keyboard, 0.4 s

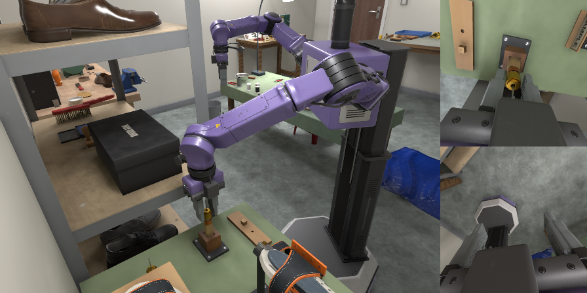R -10 378 1332, 0 100 0, -8 0 100, 94. L -67 525 600, 0 100 0, -83 0 -56, 30. Base. Camera 1454, -3 48 88, 100 6 0

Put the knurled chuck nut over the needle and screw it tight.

L> d1 r1 x30
